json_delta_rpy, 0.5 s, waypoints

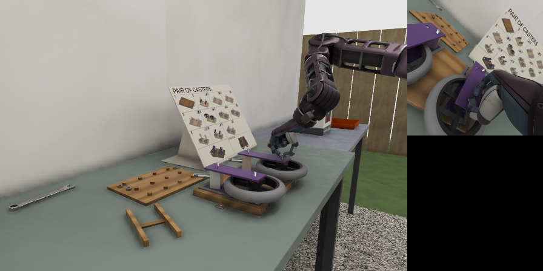R 436 -90 80, 1 0 -100, 94 -35 0, 4, tips 15 26 90, 15 47 92, 6 38 52, -9 36 47, -18 35 42. Base. Camera 371 726 307, 34 -92 -21, -94 -35 1

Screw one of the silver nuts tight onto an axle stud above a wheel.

{"arm": {"position": {"x": 0.4, "y": -0.3, "z": 0.8}, "rotation": {"roll": 0.0, "pitch": 0.1, "yaw": 2.0}, "grip": 0.12, "thumb": {"thumb_x": -0.7, "thumb_y": -5.1, "thumb_z": 0.1}, "index": {"index_x": -0.7, "index_y": 5.0, "index_z": 0.2}, "middle": {"middle_x": 0.0, "middle_y": 0.0, "middle_z": -0.1}, "ring": {"ring_x": -0.3, "ring_y": -0.6, "ring_z": 0.0}, "little": {"little_x": 0.3, "little_y": 0.0, "little_z": -0.1}}, "base": {"forward": 0.0, "left": -0.2, "turn_left": 0.0}}
